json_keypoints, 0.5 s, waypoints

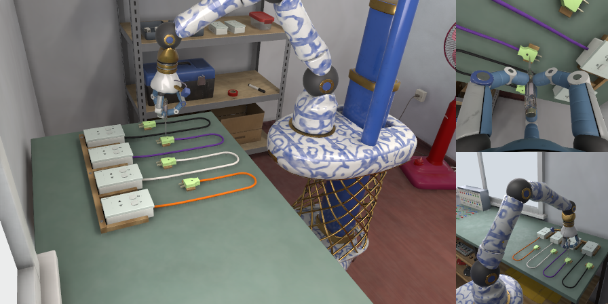R 546 -117 104, 7 -4 -100, 99 -13 8, 8, tips 0 -13 132, 9 5 131, -11 5 131. Base. Camera 831 964 686, -36 -76 -54, -92 40 5
{"arm": {"points": [537.2, -111.6, 223.5, 532.0, -115.0, 102.9, 559.6, -118.7, 105.0], "thumb": [0.0, -13.4, 131.8], "index": [9.1, 4.8, 131.4], "middle": [-11.0, 5.2, 131.3]}, "base": [0.0, 0.0, 0.000]}

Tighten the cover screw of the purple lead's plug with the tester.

{"arm": {"points": [540.0, -114.4, 221.6, 539.8, -117.7, 101.2, 559.5, -114.3, 102.7], "thumb": [-1.0, 2.5, 121.3], "index": [-2.7, -4.3, 121.3], "middle": [9.1, -10.8, 109.3]}, "base": [0.0, 0.1, 0.000]}
